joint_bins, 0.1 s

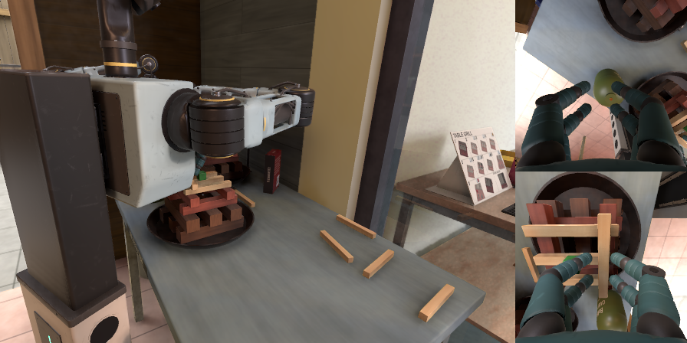R joints 94 10 -86 123 -84 92 136, 255 35 1042, 0 0 -100, -91 41 0, 24, tips 19 -20 131, 19 21 131, -19 20 131, -19 -20 131. L joints 111 80 -93 113 -80 105 -41, 401 363 1118, 0 0 -100, 26 -97 0, 27, tips 18 21 131, 19 -22 131, -19 -22 131, -19 22 131. Torso joints 741. Base. Camera -321 -558 1321, 81 49 -32, 53 -85 5

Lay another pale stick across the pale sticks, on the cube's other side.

129 143 132 131 131 132 117 55 128 128 128 128 128 128 128 128 128 128 128 128 128 128 128 128 128 128 128 63 128 128 128 128 128 128 128 128 128 128 128 128 128 128 128 128
